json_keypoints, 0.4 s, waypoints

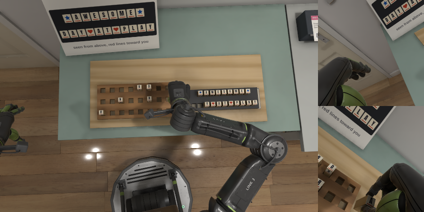R 497 -209 132, 1 0 -100, 99 -17 1, 6, tips 15 32 124, 16 59 126, 7 45 62, -10 42 56, -22 42 51. L 481 313 244, 0 0 -100, -100 0 0, 96, tips 15 12 123, 21 -106 124, 4 -106 125, -13 -107 122, -28 -104 102. Base. Camera 329 -125 1060, 15 -3 -99, -20 -98 -1
{"right": {"points": [496.4, -209.1, 252.1, 484.6, -207.4, 132.0, 509.8, -211.6, 132.2], "thumb": [14.8, 31.6, 124.3], "index": [15.8, 59.1, 125.8], "middle": [6.5, 45.2, 62.4], "ring": [-10.3, 42.2, 56.0], "little": [-22.0, 41.9, 50.9]}, "left": {"points": [480.9, 313.4, 363.8, 422.7, 313.2, 243.9, 538.7, 313.2, 243.7], "thumb": [15.1, 12.0, 123.1], "index": [21.1, -105.6, 124.2], "middle": [4.0, -106.2, 125.3], "ring": [-12.5, -106.9, 121.5], "little": [-28.1, -104.4, 102.2]}, "base": [0.0, 0.0, 0.000]}

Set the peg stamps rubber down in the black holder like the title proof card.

{"right": {"points": [458.6, -308.5, 232.1, 449.0, -307.5, 112.1, 468.7, -310.8, 112.1], "thumb": [16.3, 47.0, 119.5], "index": [18.2, 44.1, 120.7], "middle": [6.5, 45.2, 62.3], "ring": [-10.7, 42.5, 55.6], "little": [-21.7, 41.9, 50.9]}, "left": {"points": [481.0, 312.4, 364.0, 422.7, 312.4, 244.1, 538.7, 312.4, 243.9]}}
